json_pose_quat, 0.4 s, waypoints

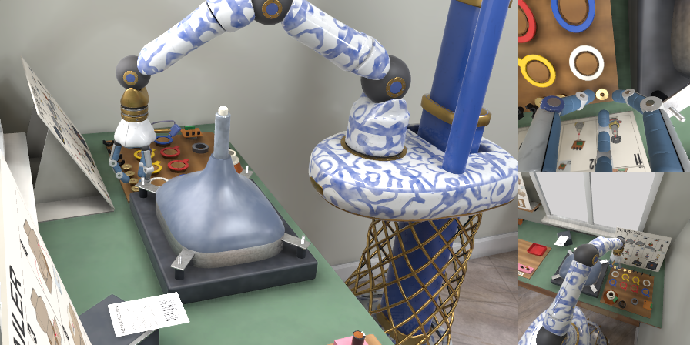R 607 -141 45, -1 0 -100, 64 77 0, 30, tips 0 -24 146, 20 12 147, -20 12 147. Base. Camera 868 1086 711, -38 -81 -46, -92 39 8
{"arm": {"position": [0.607, -0.141, 0.045], "rotation": [0.005, -0.341, -0.940, 0.001], "gripper": 0.030, "thumb": [0.000, -0.024, 0.146], "index": [0.020, 0.012, 0.147], "middle": [-0.020, 0.012, 0.147]}, "base": [0.000, 0.000, 0.000]}

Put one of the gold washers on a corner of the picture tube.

{"arm": {"position": [0.607, -0.143, 0.032], "rotation": [0.002, -0.340, -0.940, 0.000], "gripper": 0.031}}
